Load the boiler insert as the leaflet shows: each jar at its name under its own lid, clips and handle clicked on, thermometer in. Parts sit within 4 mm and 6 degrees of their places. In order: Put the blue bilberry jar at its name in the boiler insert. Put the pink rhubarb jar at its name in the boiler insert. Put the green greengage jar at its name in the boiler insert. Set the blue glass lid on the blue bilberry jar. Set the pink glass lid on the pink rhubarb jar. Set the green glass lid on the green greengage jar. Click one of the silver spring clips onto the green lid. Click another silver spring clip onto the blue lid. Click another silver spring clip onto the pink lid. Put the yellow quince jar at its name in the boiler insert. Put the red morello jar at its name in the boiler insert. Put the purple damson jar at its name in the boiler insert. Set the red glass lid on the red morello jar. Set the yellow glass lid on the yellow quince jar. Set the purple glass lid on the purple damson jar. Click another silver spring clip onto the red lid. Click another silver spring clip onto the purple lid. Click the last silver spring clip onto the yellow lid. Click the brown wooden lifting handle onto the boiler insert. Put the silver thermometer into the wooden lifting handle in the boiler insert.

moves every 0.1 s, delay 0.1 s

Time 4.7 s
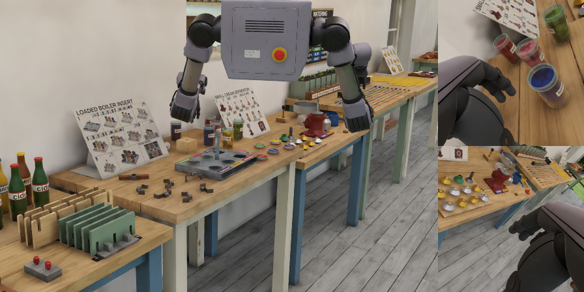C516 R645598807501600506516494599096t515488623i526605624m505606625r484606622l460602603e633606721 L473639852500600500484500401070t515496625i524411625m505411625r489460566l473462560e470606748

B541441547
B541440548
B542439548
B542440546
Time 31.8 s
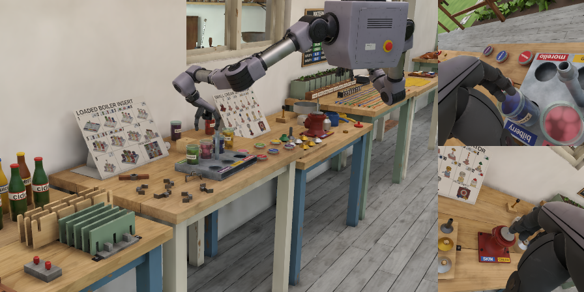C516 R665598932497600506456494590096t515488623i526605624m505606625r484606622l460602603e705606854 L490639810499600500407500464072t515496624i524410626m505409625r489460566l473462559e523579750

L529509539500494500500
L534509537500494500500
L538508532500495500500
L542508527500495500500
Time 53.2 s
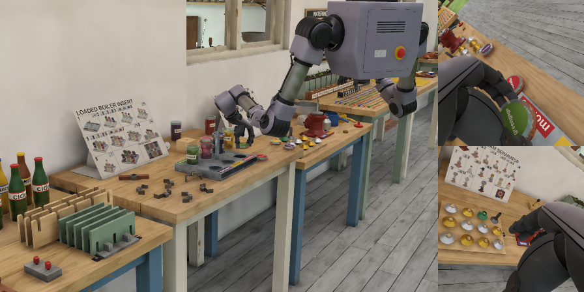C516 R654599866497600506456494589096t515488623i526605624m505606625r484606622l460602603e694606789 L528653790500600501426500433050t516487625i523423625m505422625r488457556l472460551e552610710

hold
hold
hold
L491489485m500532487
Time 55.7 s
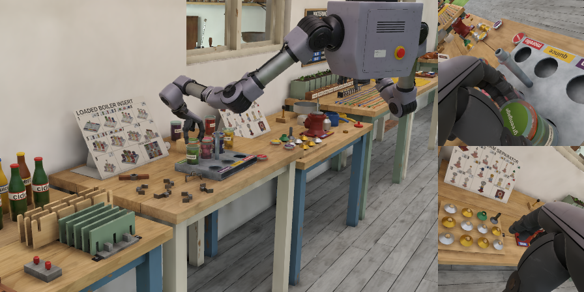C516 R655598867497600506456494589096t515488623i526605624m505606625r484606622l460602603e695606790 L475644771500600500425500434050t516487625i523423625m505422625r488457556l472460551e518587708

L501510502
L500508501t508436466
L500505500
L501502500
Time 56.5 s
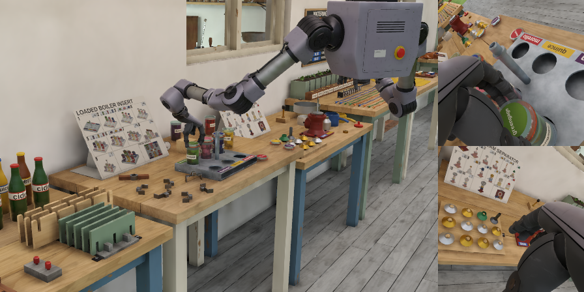C516 R655598867497600506456494589096t515488623i526605624m505606625r484606622l460602603e695606790 L476648772499600500425499434050t514487625i523423625m505422625r488457556l472460551e519588710

Lt500501500i500500501m500501500
Li500499500m500500499
L500500500t501500500m500500499
L500498500t501499500m500499500
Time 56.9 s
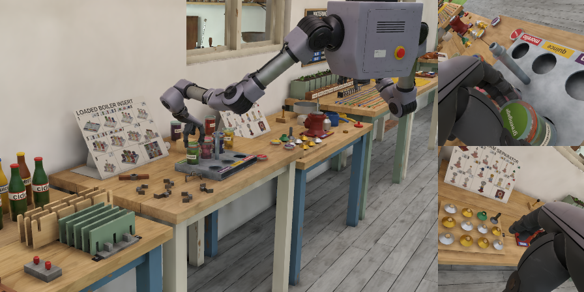C516 R655598867497600506456494589096t515488623i526605624m505606625r484606622l460602603e695606790 L476648772499600500425499434054t514490625i523422626m505421625r488457556l472460551e518588710

L500491500t501501500i500497500m500497501
L501484498t500503499i501493499m500493500r500501503l500501502
L507485490502501502500t500505499i501490500m500491500r500502506l501502505
L516493480505501503500t500505500i501490500m500490500r500502507l501502506
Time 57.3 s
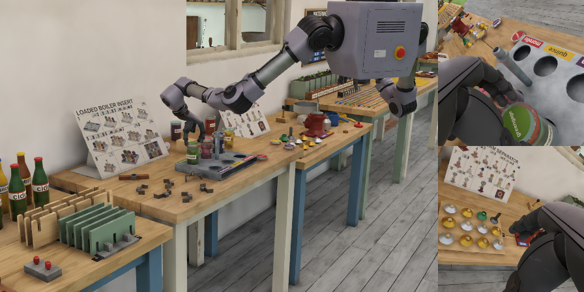C516 R655598867497600506456494589096t515488623i526605624m505606625r484606622l460602603e695606790 L476644772499600500425499434059t515491625i524418625m505417625r488458556l472460551e518588708

L520508470506501502500t500504500i501493500m500492500r500501506l500501505
L516519465507501502500t500502500i500497500m500496500r500500504l500500504
L503524463508501503500i500501500m500499500r500500503
L490524462508501503500t500499500m500502500
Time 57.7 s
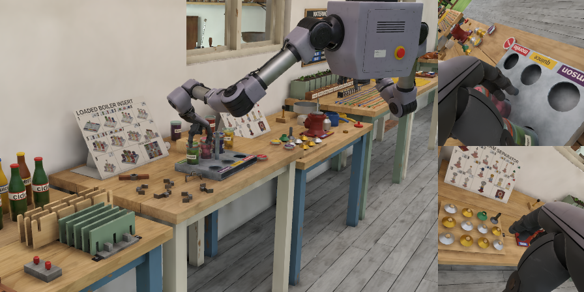C516 R655598867497600506456494589096t515488623i526605624m505606625r484606622l460602603e695606790 L483646760494599508424501435074t515497624i525408625m505406625r489460564l473462558e518584684

L484519469506500502500i500502500m500503500
L486513478504500502500m500503500
L492507489503500501500m500502500
hold
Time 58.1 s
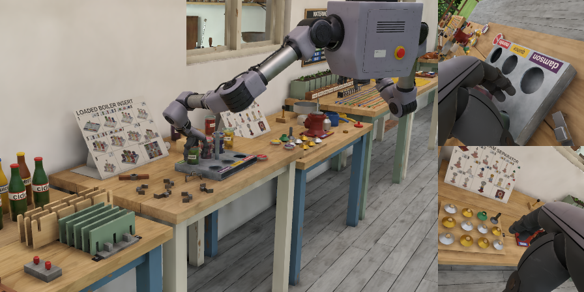C516 R655598867497600506456494589096t515488623i526605624m505606625r484606622l460602603e695606790 L478654747490598518424504436072t515496624i524410625m505409625r489460566l473462559e516579675

Lm500501500
hold
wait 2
Lt500501500m500501500
Lt500504501i500496501m500513497
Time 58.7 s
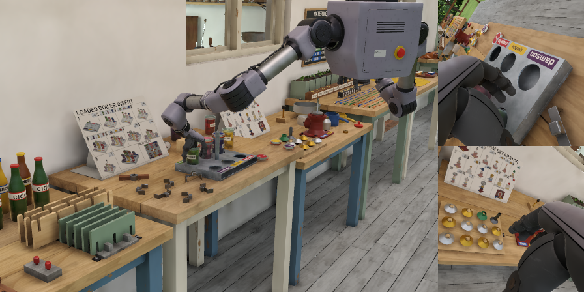C516 R655598867497600506456494589096t515488623i526605624m505606625r484606622l460602603e695606790 L477655746490598519424505436071t515496624i524410625m505410625r489460566l473462559e516578675

Lt500510500i501490500m500534482
Lt500513499i501487499m500540463
Lt500512498i501490498m500530459
Lm500513472
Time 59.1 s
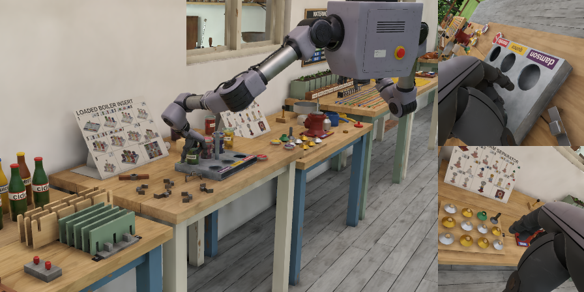C516 R655598867497600506456494589096t515488623i526605624m505606625r484606622l460602603e695606790 L477655747490598519424505436069t515508624i526398625m505450597r489460566l473462559e516578675

Li500498500
Lm500501494
Lm500500495
hold
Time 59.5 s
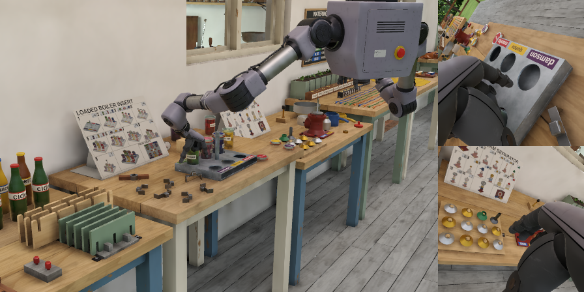C516 R655598867497600506456494589096t515488623i526605624m505606625r484606622l460602603e695606790 L477655747490598519424505436072t515513623i526395624m505457577r489460566l473462559e516578675

Lt500495501i500501500
L501507491501500501500t500491502i499504501
L501517479504501502500t500488501i499507501
L501516479504501502500t500488501i499509501
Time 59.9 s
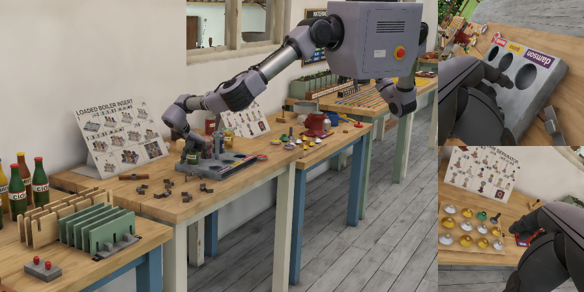C516 R655598867497600506456494589096t515488623i526605624m505606625r484606622l460602603e695606790 L477657744489597520423505436064t515506624i526398625m505457574r489460566l473462559e517578674

L500506491502500501500t500489500i499510500
Lt500489500i499510500
Lt500489500i499510500
Lt500489500i499510500
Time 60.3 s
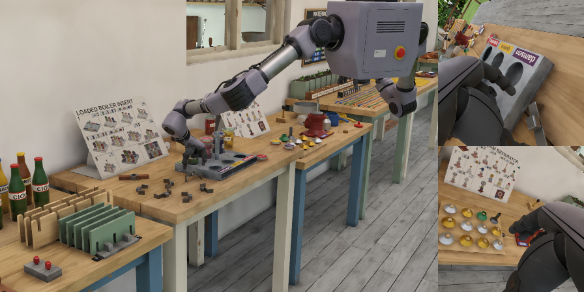C516 R655598867497600506456494589096t515488623i526605624m505606625r484606622l460602603e695606790 L477660740488597523423506436043t515492625i524411626m505457574r489460566l473462559e517577671

Lt500490500i499510500
Lt500491500i499511500
Lt500493500i499511500
Lt501494498i499510498r500500499
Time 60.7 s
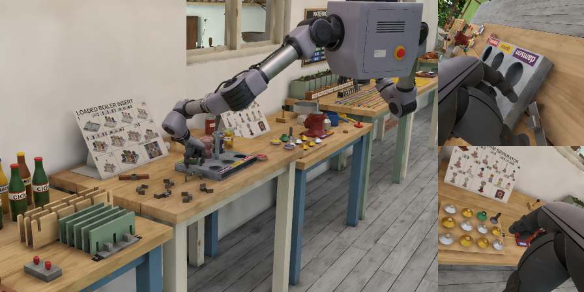C516 R655598867497600506456494589096t515488623i526605624m505606625r484606622l460602603e695606790 L477660740488597523423506436024t515480625i523424626m505457574r489460566l473462559e517577671

L501500501t500502500i500502500r500501500
Lt500501500i500501500r500500501
Lt501488498i499512497m500500499r500500499
Lt500501500i500501500m500499500r500499500
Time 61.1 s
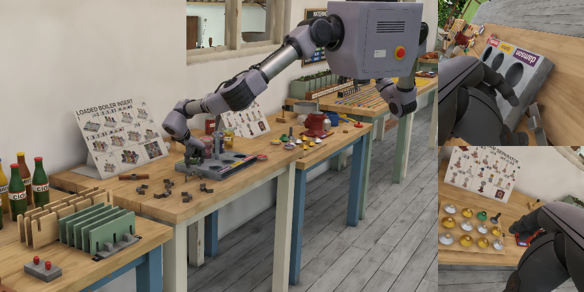C516 R655598867497600506456494589096t515488623i526605624m505606625r484606622l460602603e695606790 L477660740488597523423506436019t515478624i523430625m505457574r489460566l473462559e517577671

Lt500501501m500500501
L500504500t499502501i500496502m500500501r500500501
L499515500t500496500i500503500
L500522500t500494500
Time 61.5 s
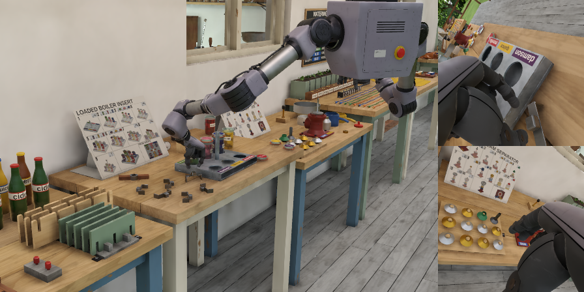C516 R654598867497600506456494589096t515488623i526605624m505606625r484606622l460602603e695606790 L477662740488597523423506436016t515475625i522432626m505457574r489460566l473462559e517578671

L501516500t500495500i499505500
L500507499t500496500i500504500
L499502500t500496500i500504500
L500501500t500496500i500505500
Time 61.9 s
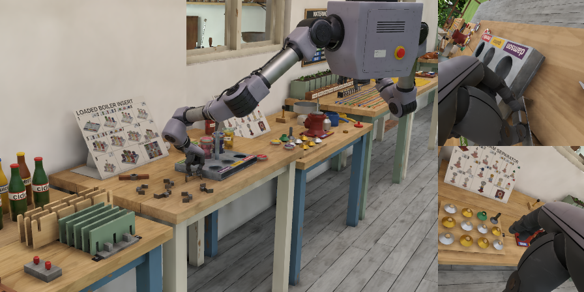C516 R654598867497600506456494589096t515488623i526605624m505606625r484606622l460602603e695606790 L477667740488597523423506436007t515469624i522438625m505457574r489460566l473462559e520583676

Lt500499500i500501500
Lt501495498i500504498m500500499r500500499
Lt501491497i499509497m500500497r500500497l500500497
Lt501489496i499511496
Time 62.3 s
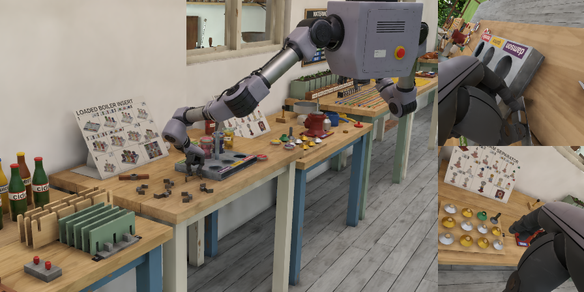C516 R655598867497600506456494589096t515488623i526605624m505606625r484606622l460602603e695606790 L477668740488597523423506436005t515468624i522439625m505457574r489460566l473462559e520583676

Lt501490497m500500497r500500497
Lt502489497m500500497r500500497l500500498
L500501500m500500497l500500498
L500499500m500500497r500500497l500500498
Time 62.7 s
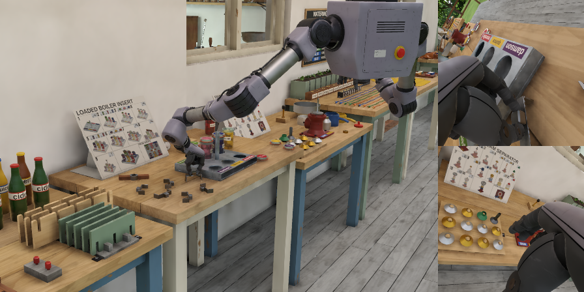C516 R655598867497600506456494589096t515488623i526605624m505606625r484606622l460602603e695606790 L477668740488597523423506436004t514467624i522440625m505457570r489460562l473462556e520583676

L500493500
L500483501m500500497r500499497l500499498
L502466505
L505456512500498500500m500500497r500499498l500499498
